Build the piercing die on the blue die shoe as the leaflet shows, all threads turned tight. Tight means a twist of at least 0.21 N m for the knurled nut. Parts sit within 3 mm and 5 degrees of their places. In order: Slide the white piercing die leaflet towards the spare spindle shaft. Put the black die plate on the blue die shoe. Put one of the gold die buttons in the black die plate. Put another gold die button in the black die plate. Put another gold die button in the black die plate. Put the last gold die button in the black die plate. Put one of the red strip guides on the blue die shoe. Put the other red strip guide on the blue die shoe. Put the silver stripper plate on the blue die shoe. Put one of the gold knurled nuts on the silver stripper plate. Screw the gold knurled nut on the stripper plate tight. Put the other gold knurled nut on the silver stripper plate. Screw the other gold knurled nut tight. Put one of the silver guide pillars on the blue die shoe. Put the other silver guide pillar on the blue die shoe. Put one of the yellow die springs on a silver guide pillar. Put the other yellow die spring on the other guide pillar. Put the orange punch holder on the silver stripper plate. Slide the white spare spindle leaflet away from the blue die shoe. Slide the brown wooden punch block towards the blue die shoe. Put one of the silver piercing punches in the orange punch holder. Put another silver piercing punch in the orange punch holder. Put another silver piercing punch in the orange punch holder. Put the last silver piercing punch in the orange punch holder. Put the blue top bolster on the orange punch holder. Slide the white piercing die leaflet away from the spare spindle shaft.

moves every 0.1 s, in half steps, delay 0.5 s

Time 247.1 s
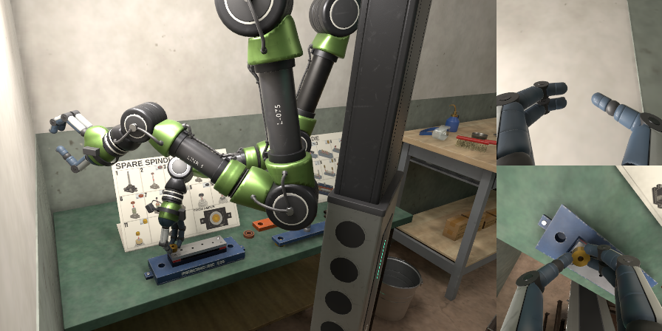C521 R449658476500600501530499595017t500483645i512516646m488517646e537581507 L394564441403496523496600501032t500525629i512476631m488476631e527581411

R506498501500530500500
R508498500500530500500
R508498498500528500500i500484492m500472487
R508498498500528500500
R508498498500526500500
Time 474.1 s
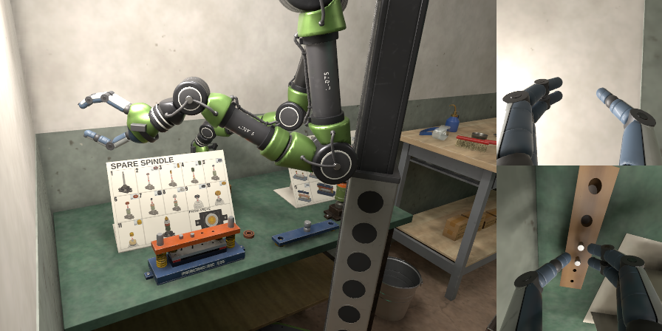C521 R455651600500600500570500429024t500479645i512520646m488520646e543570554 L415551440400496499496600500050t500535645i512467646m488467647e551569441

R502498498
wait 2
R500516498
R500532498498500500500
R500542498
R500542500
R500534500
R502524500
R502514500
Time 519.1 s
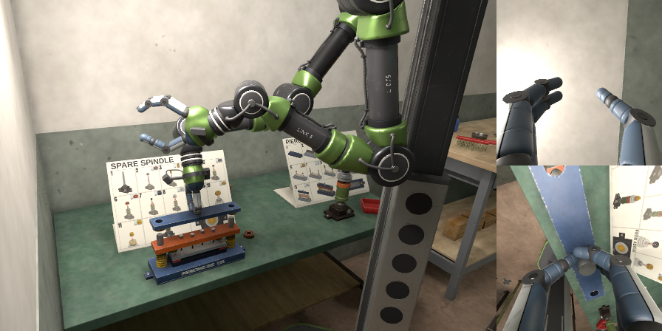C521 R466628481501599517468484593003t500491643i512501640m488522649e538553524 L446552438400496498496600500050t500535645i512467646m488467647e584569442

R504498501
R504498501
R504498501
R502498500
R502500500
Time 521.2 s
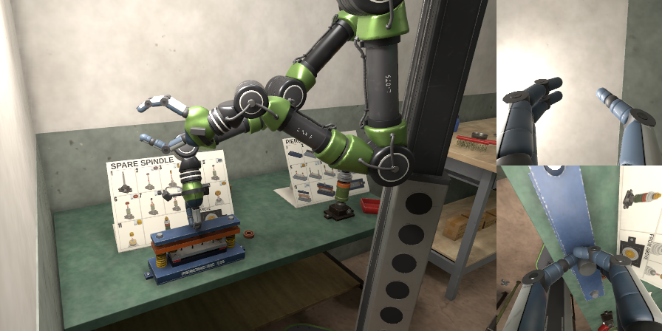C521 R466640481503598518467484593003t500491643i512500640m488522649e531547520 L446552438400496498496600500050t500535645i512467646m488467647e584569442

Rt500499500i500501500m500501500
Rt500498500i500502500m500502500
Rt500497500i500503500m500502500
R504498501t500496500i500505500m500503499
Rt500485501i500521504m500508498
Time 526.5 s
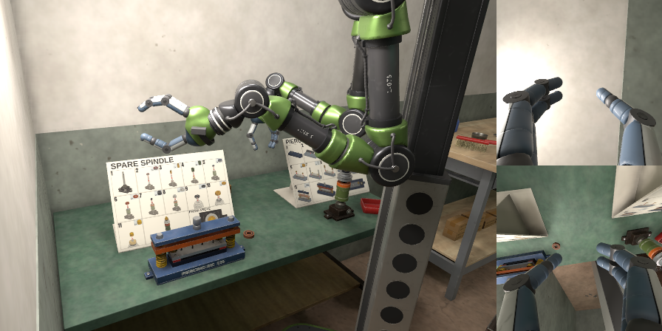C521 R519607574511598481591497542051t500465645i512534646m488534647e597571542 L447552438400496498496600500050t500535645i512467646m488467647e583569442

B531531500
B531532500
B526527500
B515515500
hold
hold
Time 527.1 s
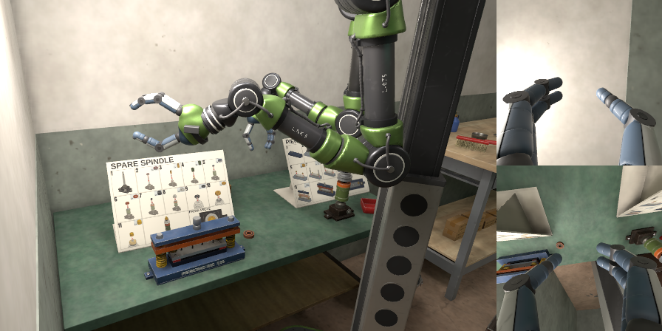C521 R514606571511598481591498542051t500465645i512534646m488534647e591571539 L441550435400495498495600500050t500535645i512467646m488467647e577569438

hold
hold
hold
hold
hold
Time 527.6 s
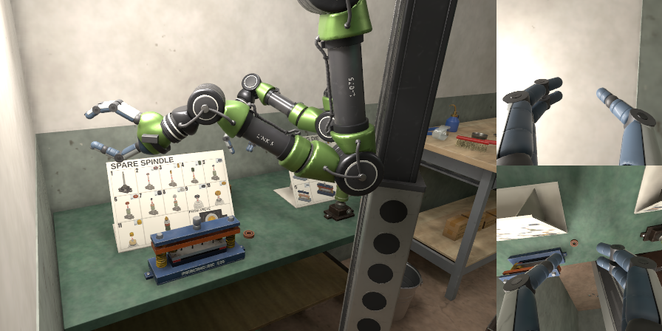C521 R499607562512598482591497542051t500465645i512534646m488534647e577571530 L426552426400496498496600500050t500535645i512467646m488467647e564569430

hold
hold
hold
hold
hold
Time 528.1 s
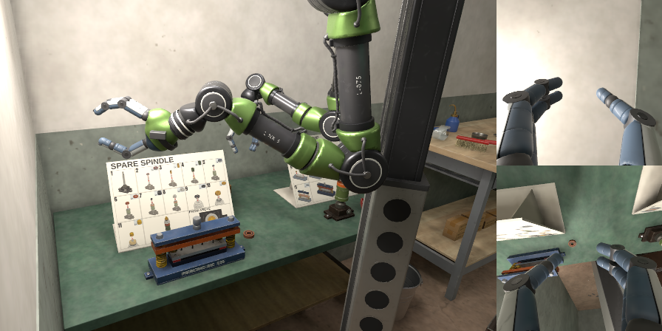C521 R500607563512598481591497542051t500465645i512534646m488534647e578571531 L427552427400496498496600500050t500535645i512467646m488467647e564569431

R500498502500502500500
R516496517502510498500
R537490537502520498500
R564486562503534495500
R585484582505544495500
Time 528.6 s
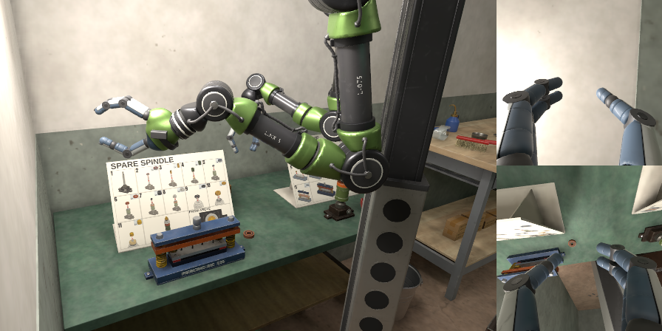C521 R501607564511598481591498542051t500465645i512534646m488534647e578571531 L428551428400495498495600500050t500535645i512467646m488467647e564569431

R599484591509550494500
R607484592511552494500
R611486589511552494500
R612488587511552494500
R612490587511554494500
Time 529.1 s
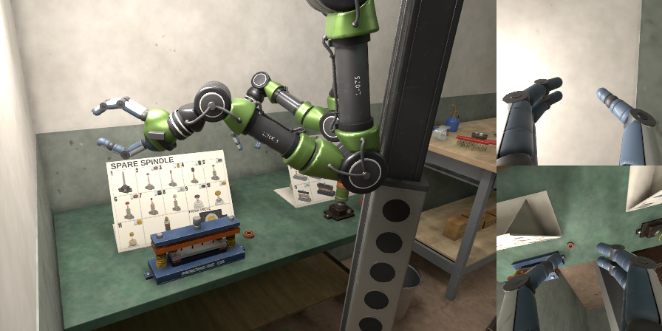C521 R507605570510598480595496530051t500465645i512534646m488534647e578571529 L427552427400496498496600500050t500535645i512467646m488467647e564569431

R611490589513554493500
R610490593513556493500
R608488596513556493500
R608488596511556496500
R608488596511556496500
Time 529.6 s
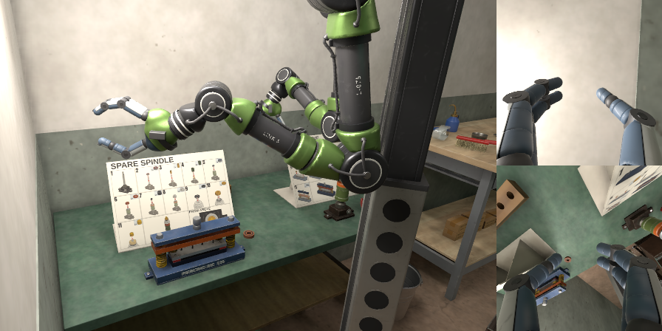C521 R529602589507598483599492492051t500465645i512534646m488534647e578571522 L428551427400496498496600500050t500535645i512467646m488467647e564569431

R608486596512554498500
R610486593512554498500
R613486589512554499500
R614488586512554499500
R617496581512552499500
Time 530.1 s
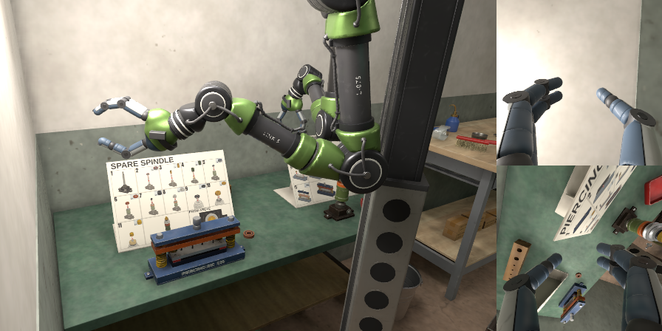C521 R551600608504599488588491454051t500465645i512534646m488534647e572571524 L428551427400496498496600500050t500535645i512467646m488467647e564569431

R614506574512548499500
R589524555510536500500
R558536535508524498500
R528532517 L502500498
R511518506
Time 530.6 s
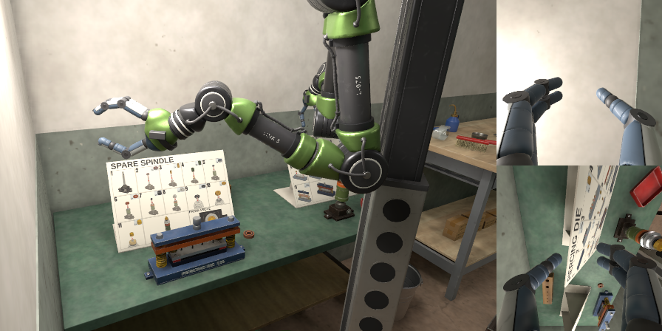C521 R574598626500600495564496423051t500465645i512534646m488534647e570572535 L428551427400496498496600500050t500535645i512467646m488467647e564569431

hold
hold
hold
R502518500
R504538499500500502500
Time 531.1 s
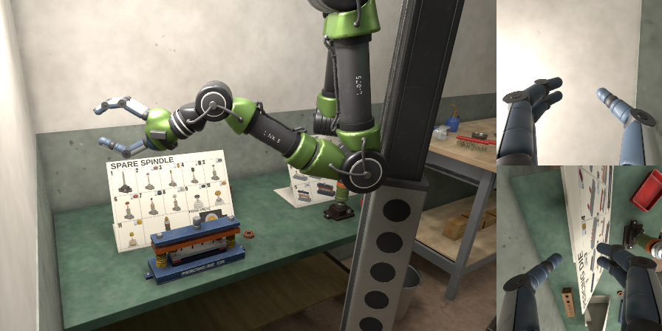C521 R589603636500600500546500411051t500465645i512534646m488534647e572572541 L428551427400496498496600500050t500535645i512467646m488467647e564569431

R503552497
R502552498
R502542498
R502530498
R502518498
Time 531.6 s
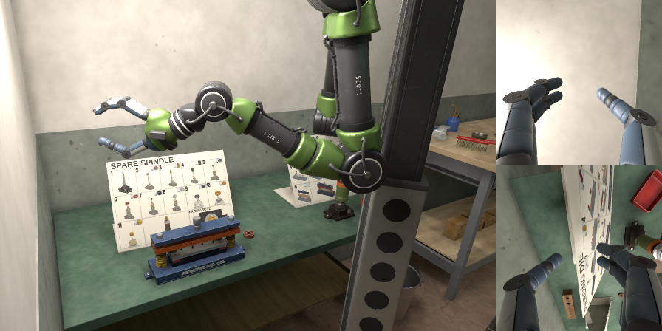C521 R589605636500600500546500411051t500465645i512534646m488534647e572572541 L428551427400496498496600500050t500535645i512467646m488467647e564569431

hold
hold
hold
Rt500504500i500496500m500496500
Rt500505500i500495500m500495500
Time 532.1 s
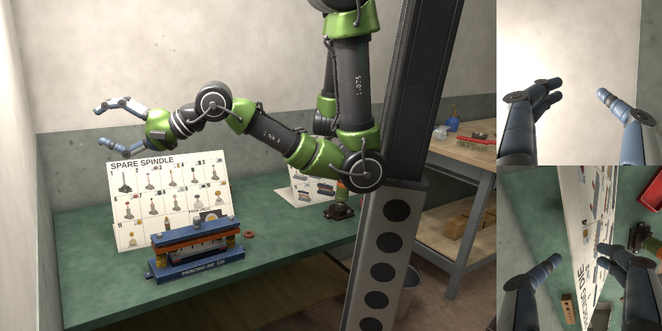C521 R589614636499600500546500411051t500465645i512534646m488534647e571572539 L428551427400496498496600500050t500535645i512467646m488467647e564569431

Rt500505500m500495500
Rt500505500i500495500m500495500
Rt500505500i500495500m500495500
Rt500505500i500495500m500495500
Rt500505500i500495500m500495500
Rt500505500i500495500m500495500
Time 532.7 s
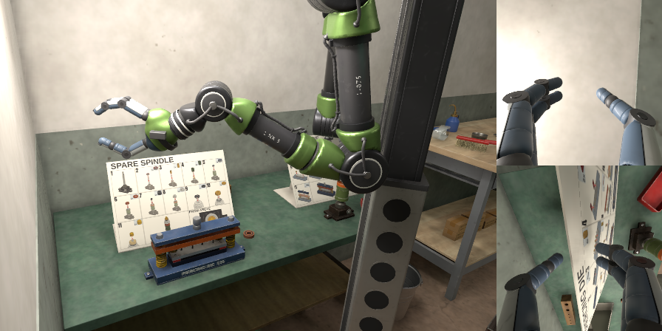C521 R589615636500600500546500411046t500468645i512531646m488532647e571572539 L428551427400496498496600500050t500535645i512467646m488467647e564569431

Rt500505500i500495500m500495500
Rt500505500i500495500m500495500
Rt500505500i500496500m500495500
Rt500505500i500495500m500495500
Rt500505500i500495500m500495500
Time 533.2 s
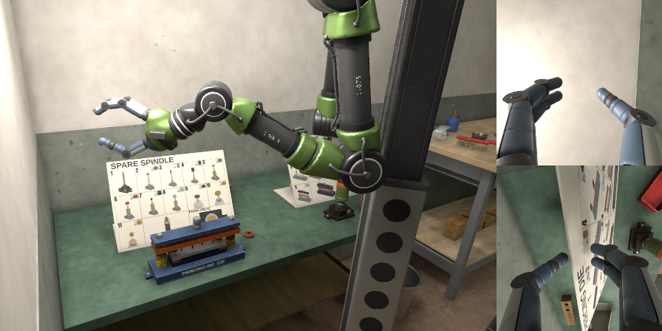C521 R589615636500600500546500411031t500475645i512524646m488524647e571572539 L428551427400496498496600500050t500535645i512467646m488467647e564569431

Rt500505500i500495500m500495500
Rt500505500i500495500m500495500
Rt500505500i500495500m500495500
Rt500505500i500499500m500499500
Rt500505500i500501500
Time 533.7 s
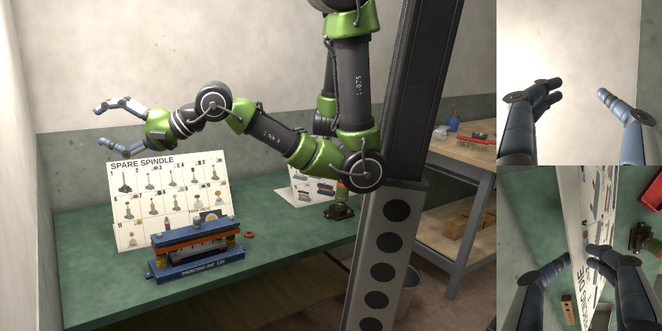C521 R589615636500600500546500411017t500483645i512517646m488517647e571572539 L428551427400496498496600500050t500535645i512467646m488467647e564569431

R500500500t500505497i500495498m500495498
Rt500510494i500490496m500489495
Rt500514492i500486494m500485494
Rm500487495
Ri500488495
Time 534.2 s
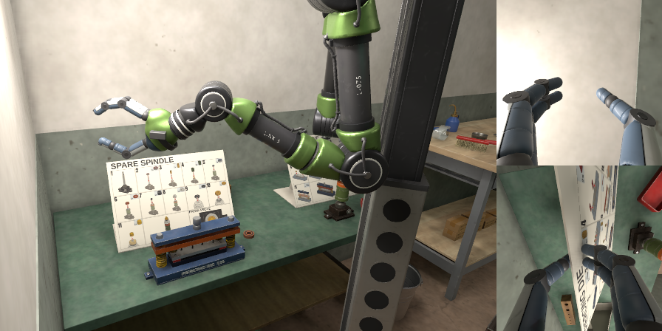C521 R589615636500600500546500411004t500490646i512511647m488512647e571572539 L428551427400496498496600500050t500535645i512467646m488467647e564569431

hold
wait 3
R500496498
hold
hold
hold
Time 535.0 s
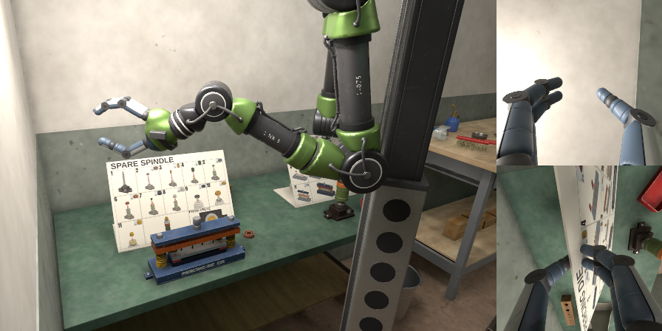C521 R589615636500600500546500411001t500492645i512510646m488510646e571572539 L428551427400496498496600500050t500535645i512467646m488467647e564569431

R489498496500502500500
R478498494500504500500
R468498493502506500500
R466498493502508500500
R464498493502508502500
R464498493500508502500
R464498493500508502500i500490496
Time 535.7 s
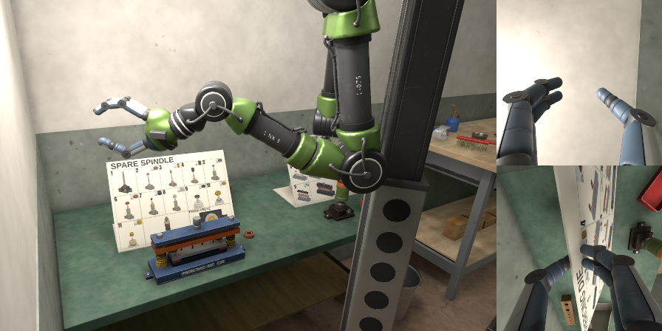C521 R589615636500600500546500411001t500492645i512510646m488510646e571572539 L428551427400496498496600500050t500535645i512467646m488467647e564569431

R464496493502508500500
R464496493502508500500
R464498493502508500500
R464498493500508502500
R464498493500508502500
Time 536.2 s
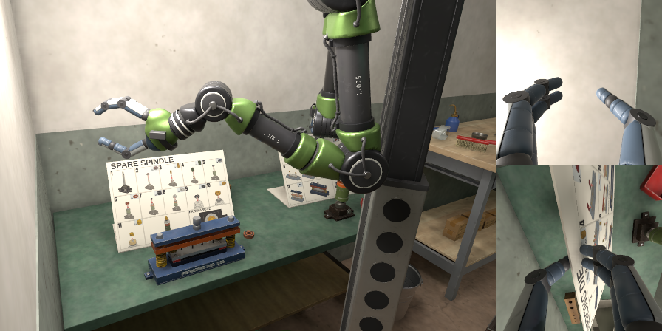C521 R581615635500600500542500409001t500492645i512509646m488510646e570572536 L428551427400496498496600500050t500535645i512467646m488467647e564569431

R466496493502508502500
R468498494502508502500
R478500494
R489502496t500510495i500493497m500491496
Rt500504498i500497499m500497499
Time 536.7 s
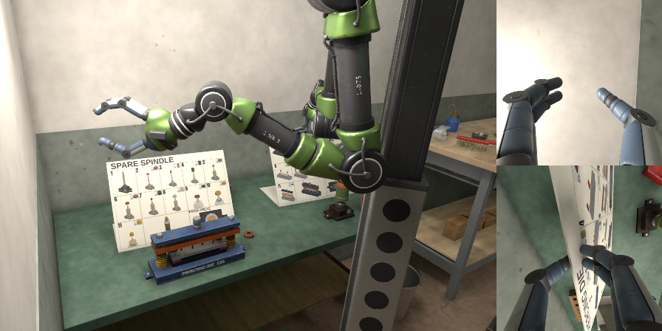C521 R574614634500600499537499407001t500492645i512509646m488510646e570572533 L428551427400496498496600500050t500535645i512467646m488467647e564569431

Rt500499500i500501500m500501500
Rt500498500i500502500m500502500
Rt500498500i500504500m500504500
Rt500497500i500505500m500505500
Rt500487499i500512500m500512500
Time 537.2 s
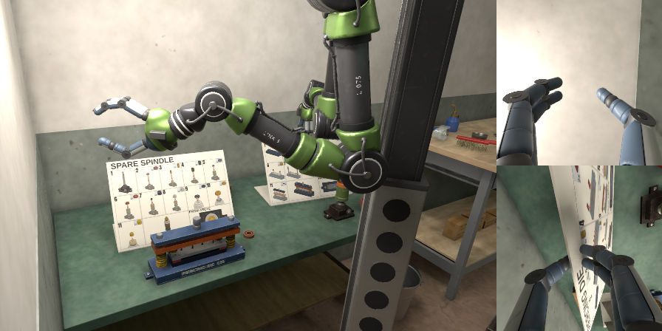C521 R568614633500600500533500406001t500491645i512509646m488510646e570572531 L428551427400496498496600500050t500535645i512467646m488467647e564569431

Rt500478500i500520501m500519500
hold
hold
hold
Rt500499500
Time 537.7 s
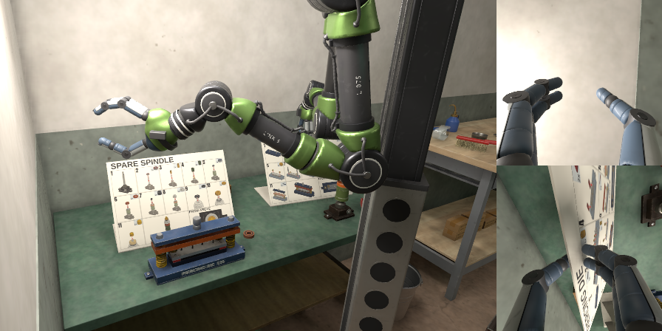C521 R568615633500600500532500405008t500488645i512513646m488514646e570572531 L428551427400496498496600500050t500535645i512467646m488467647e564569431

hold
hold
R502478500
R502454498t500496500i500505500m500504500
R503422495t500487500i500513500m500513500
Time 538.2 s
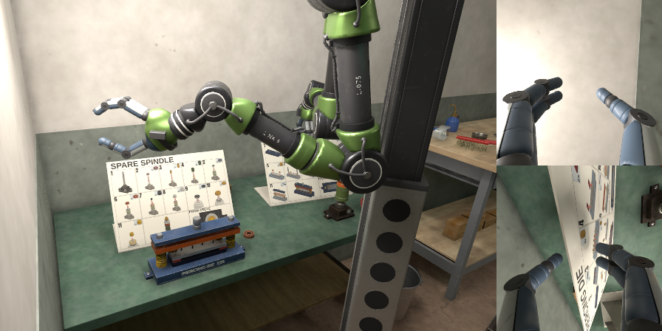C521 R568615633499600500532501405049t500466645i512532647m488533646e570572531 L428551427400496498496600500050t500535645i512467646m488467647e564569431

R507402486t500481500i500520500m500520500
R522406461m500516500
R538426437
R542450428
R536466437
R522480461t500499500
R512490481
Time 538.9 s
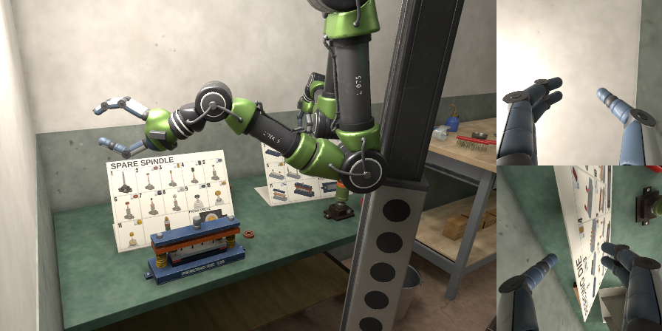C521 R568604632500600501532501405072t500454646i512544647m488544647e570572532 L428551427400496498496600500050t500535645i512467646m488467647e564569431

hold
hold
hold
hold
hold
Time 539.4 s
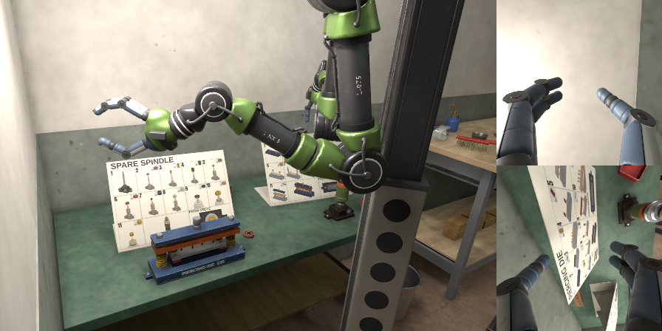C521 R575593620499600501532501405089t500446645i512553647m488553647e569571525 L428551427400496498496600500050t500535645i512467646m488467647e564569431

hold
hold
hold
hold
hold
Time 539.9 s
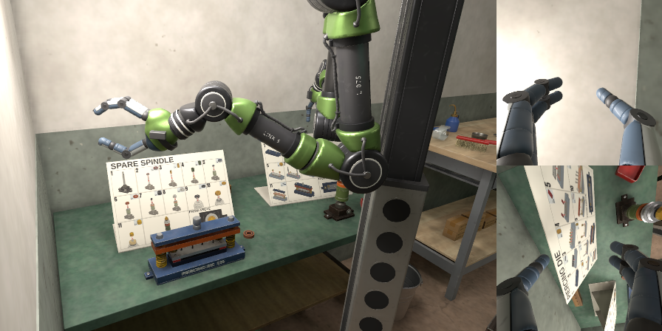C521 R575593620499600500532501405090t500446645i512553647m488553647e569571525 L428551427400496498496600500050t500535645i512467646m488467647e564569431

hold
hold
hold
hold
hold
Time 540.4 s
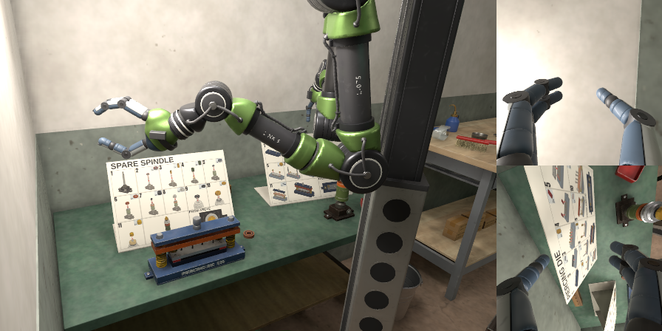C521 R575593620499600500532501405090t500446645i512553647m488553647e569571525 L428551427400496498496600500050t500535645i512467646m488467647e564569431

hold
hold
